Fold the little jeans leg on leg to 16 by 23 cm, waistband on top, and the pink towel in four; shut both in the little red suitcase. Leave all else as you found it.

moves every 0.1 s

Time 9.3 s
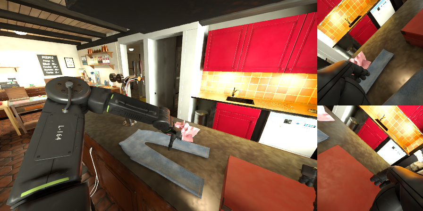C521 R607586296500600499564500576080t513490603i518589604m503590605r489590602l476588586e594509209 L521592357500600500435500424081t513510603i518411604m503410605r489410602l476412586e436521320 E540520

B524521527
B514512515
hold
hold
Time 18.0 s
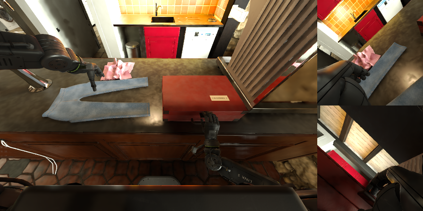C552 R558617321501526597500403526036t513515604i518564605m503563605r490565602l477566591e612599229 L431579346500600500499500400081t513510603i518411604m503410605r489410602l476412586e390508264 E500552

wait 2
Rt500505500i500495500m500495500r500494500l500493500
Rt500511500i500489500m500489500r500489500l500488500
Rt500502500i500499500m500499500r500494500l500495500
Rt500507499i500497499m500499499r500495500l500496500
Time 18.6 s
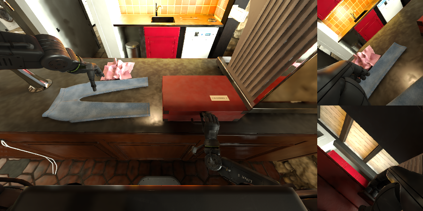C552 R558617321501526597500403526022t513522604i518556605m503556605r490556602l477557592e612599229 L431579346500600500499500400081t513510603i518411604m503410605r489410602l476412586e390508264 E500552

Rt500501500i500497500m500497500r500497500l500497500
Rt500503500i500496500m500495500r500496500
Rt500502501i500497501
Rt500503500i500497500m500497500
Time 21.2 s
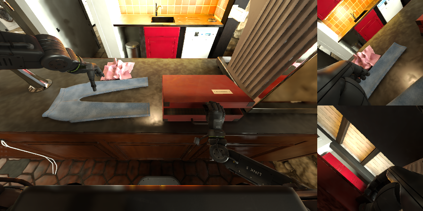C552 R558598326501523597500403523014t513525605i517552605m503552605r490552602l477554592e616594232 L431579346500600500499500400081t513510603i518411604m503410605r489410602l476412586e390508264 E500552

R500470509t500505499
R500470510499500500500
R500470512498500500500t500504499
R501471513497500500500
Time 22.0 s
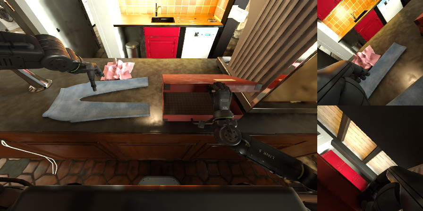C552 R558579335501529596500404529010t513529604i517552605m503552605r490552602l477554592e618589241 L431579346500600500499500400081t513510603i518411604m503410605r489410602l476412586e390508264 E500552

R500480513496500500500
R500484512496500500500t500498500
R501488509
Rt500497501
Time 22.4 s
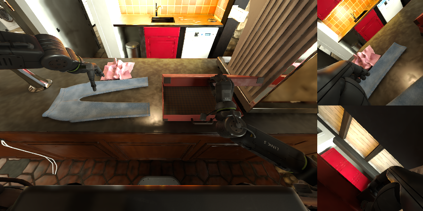C552 R558573338501533594500406533010t513529603i517552605m503552605r490552602l477554592e619588245 L431579346500600500499500400081t513510603i518411604m503410605r489410602l476412586e390508264 E500552

Rt500497501
Rt499497501
Rt499497501
Rt499497501
R500498503t499497501
R500494505499500500500t499497501
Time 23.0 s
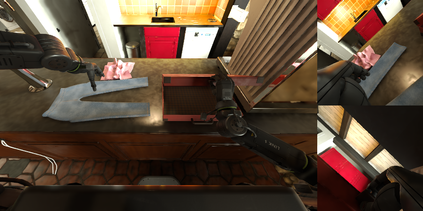C552 R558573339501533594500406533012t513528604i517552605m503552605r490552602l477554592e619587246 L431579346500600500499500400081t513510603i518411604m503410605r489410602l476412586e390508264 E500552

R500489510497500500500t499497501
R501484516495500500500
R501480520494500500500
R501478523493500500500
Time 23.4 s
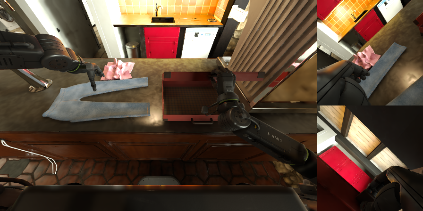C552 R558569342501537593500407537012t513528605i517552605m503552605r490552602l477554592e619586251 L431579346500600500499500400081t513510603i518411604m503410605r489410602l476412586e390508265 E500552

R501478525492500500500t499496500
R501477528491500500500
R501476531491500500500t499495501
R501476533490500501500t499494501
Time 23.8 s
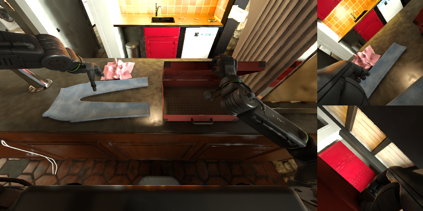C552 R558561350501546589500411546010t513529604i517552605m503552605r490552602l477554592e617583261 L431579346500600500499500400081t513510603i518411604m503410605r489410602l476412586e390508265 E500552

R501478534490500500500e489486535
R501480535490500500500t498493501e488485534
R501482536490500500500t499492502e486485534
R501483537490500500500e484486533
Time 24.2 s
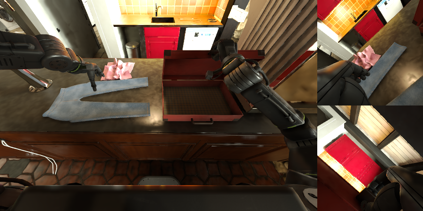C552 R558553361501556583500417556010t513529603i517552605m503552605r490552602l477554592e613578273 L431579346500600500499500400081t513510603i518411604m503410605r489410602l476412586e390508265 E500552

R501485538490500501500t498491502e482486533
R501487539490501500500e481485532
R502490539490501500500t499490502
R502492540491501500500
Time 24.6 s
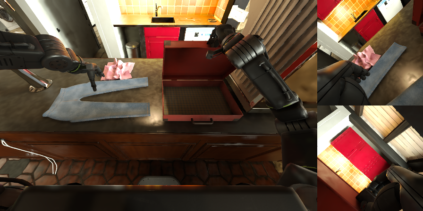C552 R558546375501567574501426567010t513529603i517552605m503552605r490552602l477555592e607573284 L431579346500600500499500400081t513510603i518411604m503410605r489410602l476412586e390508265 E500552

R502494540491500500500t499489503
R502496541491500500500l501498500
R502499540492501500500t498488503
R502501538493501500500
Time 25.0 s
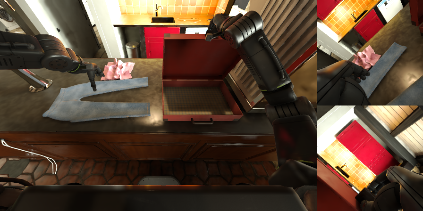C552 R559543388501575567501433575010t513529604i517552605m503552605r490553603l477556592e600567293 L431579346500600500499500400081t513510603i518411604m503410605r489410602l476412586e390508265 E500552

R502504535494501500500t498487502l500497499
R502506531495501500500t498486502r499499499
R502507526496501500500l500496499
R502508522496501500500t498485502
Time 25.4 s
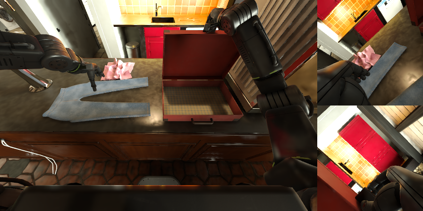C552 R559542398500579562501438579011t513530604i517553605m503553606r489554603l477555591e593562299 L431579346500600500499500400081t513510603i518411604m503410605r489410602l476412586e391508265 E500552

R503509517t498484502m500498500r500497499
hold
Rt499483502i501498500m501498499
Rr501496499
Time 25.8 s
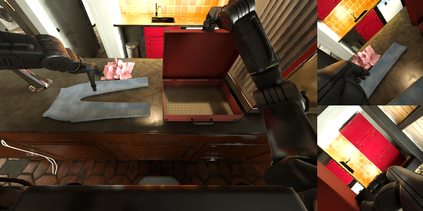C552 R559541402500580560501440580011t513529604i517553605m503553606r489554602l477554591e590560301 L431579346500600500499500400081t513510603i518411604m503410605r489410602l476412586e391508264 E500552

Rl500498500
Rt498483502i500498499
R502507502t498483502l500499500
R502501501499501500500t498482502r501496498
R502499503498501500500i499498500m499499499
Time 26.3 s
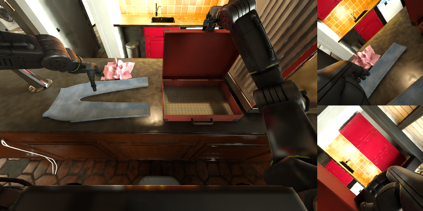C552 R559541402500580560501440580014t513525605i518551605m504551605r490551602l477552591e590560301 L431579346500600500499500400081t513510603i518411604m503410605r489410602l476412586e390508264 E500552

R502499506497501500500i499499500m499500500l500501500
R502502510497501500500t498487501i500501500r499500500
R502503513496500499500t498490501r499502501
R502505515496500499500t498493500r499503501l500501500
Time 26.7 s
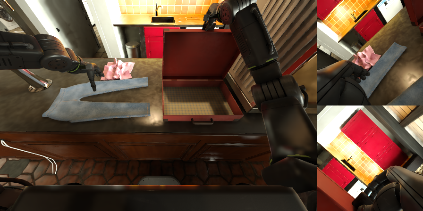C552 R559540405500583556501444583019t513520606i518552605m503552605r489551601l477554591e587557302 L431579345500600500499500400081t513510603i518411604m503410605r489410602l476412586e390508264 E500552

R502505517496500499500t498494500r500502501
R503506517496501500500t497496500
R503505517496501500500t497496501
R502505514496501500500t497497501
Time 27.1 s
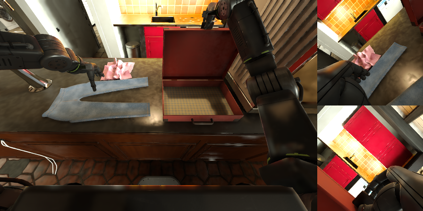C552 R559541410500585552501448585017t513522605i518552605m503552605r489552602l477554591e581552305 L431579345500600500499500400081t513510603i518411604m503410605r489410602l476412586e390508263 E500552

R502504511t497497501
R503504506t498497500
R503503503t498497500
R503503500t498498500
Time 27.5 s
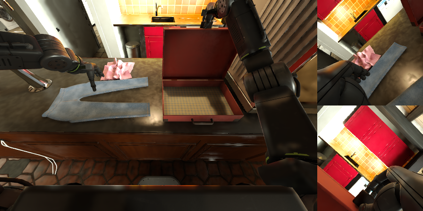C552 R559541413500586551501449586015t512524605i518552605m503552605r489552602l477554591e578550306 L431579345500600500499500400081t513510603i518411604m503410605r489410602l476412586e390508263 E500552

Rt498498500
Rt498499500
R502502499499500500500
hold
Rt499499500
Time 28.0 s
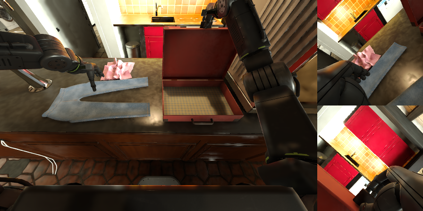C552 R559541413500587550501450587014t512525605i518552605m503552605r489553602l477554591e577549306 L431579345500600500499500400081t513510603i518411604m503410605r489410602l476412586e390508263 E500552

hold
R502501500
R501501504t499499501
R501502508
R501502510
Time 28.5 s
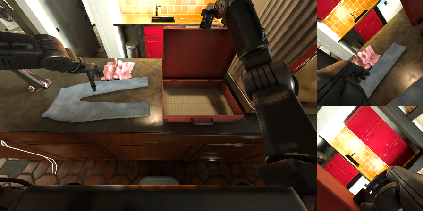C552 R559542414500587550501450587013t512526605i518552605m503552605r489553602l477554591e575548307 L431579345500600500499500400081t513510603i518411604m503410605r489410602l476412586e390508263 E500552

R501502510
R501503510501501500500t500498500
R501503509502501500500r500498499
R501502507
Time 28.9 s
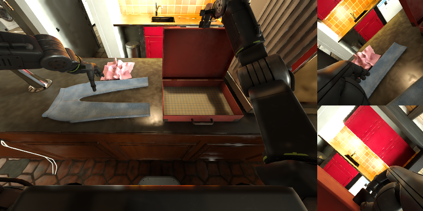C552 R559543418500587550502450587012t512527605i518552605m503552605r489553602l477554591e571545308 L431579345500600500499500400081t513510603i518411604m503410605r489410602l476412586e390508263 E500552

R501502504502500500500
Rt501497500
hold
Rt501497501
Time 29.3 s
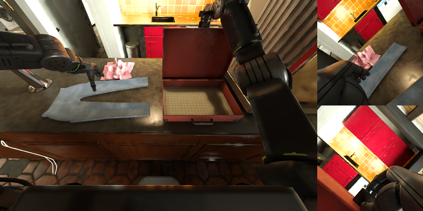C552 R559543420501586551501449586012t512527604i518552605m503552605r489553602l477554591e569544308 L431579345500600500499500400081t513510603i518411604m503410605r489410602l476412586e390508263 E500552

R501499498500500500500t501492501i500504500m500505500r500503500l500505500
Rt501485501i500510500m500510500r501506500l500510500
Rt501477500i500515500m500515500r501512500l499514500
R500499499t502469499i500518500m500517500r500515500l500517500
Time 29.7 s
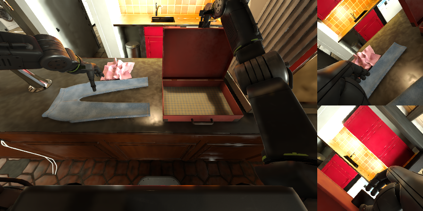C552 R559542420500586551501449586030t512521604i518564605m503564605r490561602l477566592e568544308 L431579345500600500499500400081t513510603i518411604m503410605r489410602l476412586e390508263 E500552

R501500499t502467498m500513500r500513500
R500501499t503467497r499511500
R500503500t504469496r500506500
R500505500t503470495
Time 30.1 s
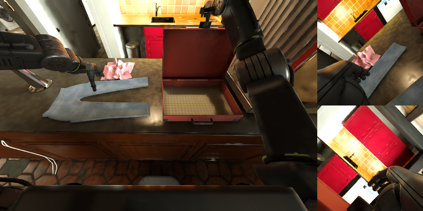C552 R559540421500586552501448586052t512508604i518574605m503574605r490574602l477576591e567542309 L431579345500600500499500400081t513510603i518411604m503410605r489410602l476412586e390508264 E500552

R500506501r500501500
R501506501t504476495
R501506501t505480496
R501505501t506484496
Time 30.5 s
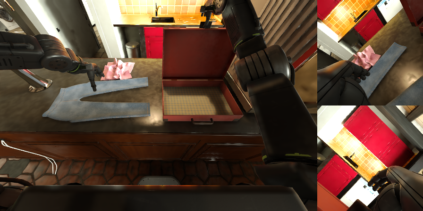C552 R559539421501586551501449586057t511504604i518574605m503574605r490575602l477576591e566540309 L431579346500600500499500400081t513510603i518411604m503410605r489410602l476412586e390508264 E500552

R501504500t506487497
R500501499t505490497
R500498497t502491498
R499494495t503492498
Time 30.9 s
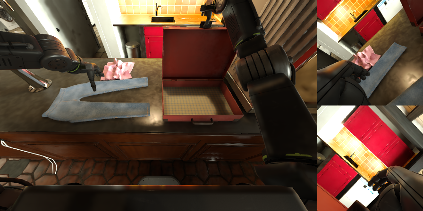C552 R559539420501586551501449586062t513499602i518574605m503574605r490575602l477576591e566540308 L431579345500600500499500400081t513510603i518411604m503410605r489410602l476412586e390508263 E500552

R499490492t500494499
R500485488t502497499
R501482484t500506503
R502481480t500509503
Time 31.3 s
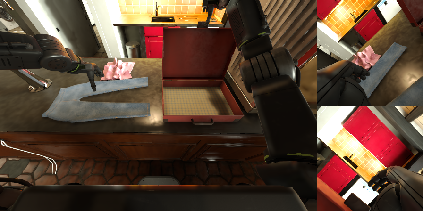C552 R559534417501586551501449586064t515497602i518574605m503574605r490575602l477576591e570541307 L431579345500600500499500400081t513510603i518411604m503410605r489410602l476412586e390508263 E500552

R501484480t498510503
R501489485t498505501
hold
hold
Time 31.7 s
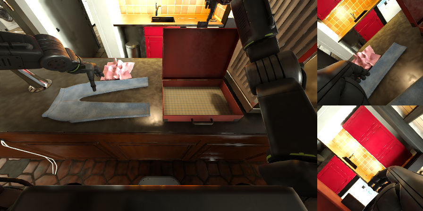C552 R559531413501586551502449586056t513505604i518574605m503574605r490575602l477576591e574542307 L431579345500600500499500400081t513510603i518411604m503410605r489410602l476412586e390508263 E500552

hold
B500501500
B502507500
B505517500
B508528499
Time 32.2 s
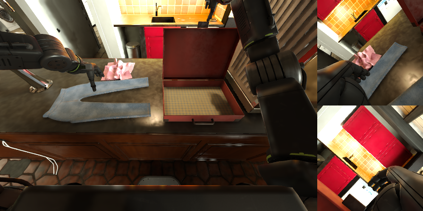C552 R559531413500586551502449586057t513504604i518574605m503574605r490575602l477576591e572542307 L430578345500600500499500400081t513510603i518411604m503410605r489410602l476412586e388508264 E500552

B510538499
B513547499
B515554499
B516559498
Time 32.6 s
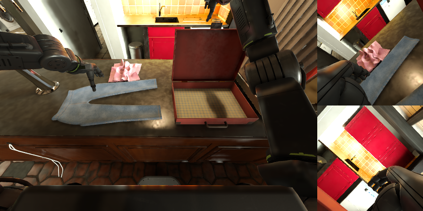C552 R559531413501586551501449586057t513504604i518574605m503574605r490575602l477576591e573542307 L430579345500600500499500400081t513510603i518411604m503410605r489410602l476412586e390508263 E500552

B516562498
B517563499
B517561499
B516558499
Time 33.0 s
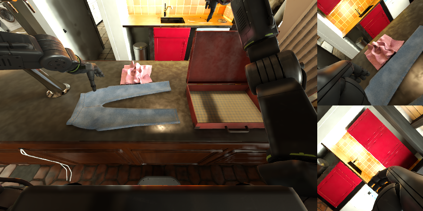C552 R559531413501586551501449586057t513504604i518574605m503574605r490575602l477576591e571542308 L431579345500600500499500400081t513510603i518411604m503410605r489410602l476412586e387508264 E500552

R501500498 B514553499
B513546499
B511537499
B508528499
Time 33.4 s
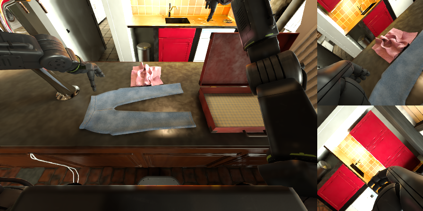C552 R560531412501586551501449586057t513504604i518574605m503574605r490575602l477576591e576543306 L432579345501600500499500400081t513510603i518411604m503410605r489410602l476412586e392508263 E500552

B504517500
hold
B500501500
B500501499
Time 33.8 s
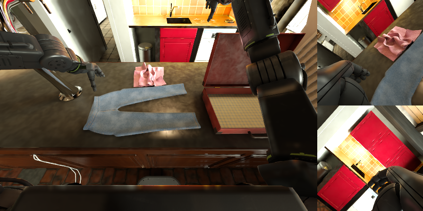C552 R560531412501586551501449586057t513504604i518574605m503574605r490575602l477576591e576543306 L432579345500600500499500400081t513510603i518411604m503410605r489410602l476412586e391508263 E500552

B501502499
B501503500
B501504501
B501506500
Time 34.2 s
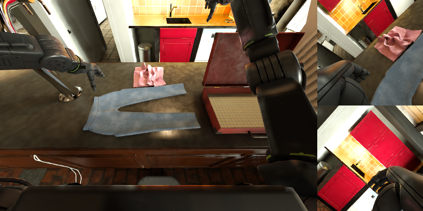C552 R559531413500586551502449586057t513504604i518574605m503574605r490575602l477576591e573543307 L431579345500600500499500400081t513510603i518411604m503410605r489410602l476412586e389508263 E500552

B502506500
B502507500
B502507500
B502508499
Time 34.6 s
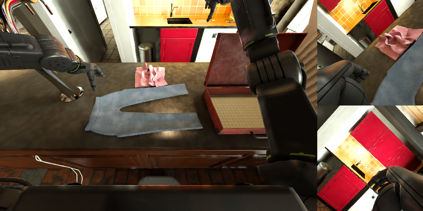C552 R559531413501586551501449586057t513504604i518574605m503574605r490575602l477576591e574543307 L431579345500600500499500400081t513510603i518411604m503410605r489410602l476412586e389508263 E500552

B502509499
B503510500
B503510500
B503510500
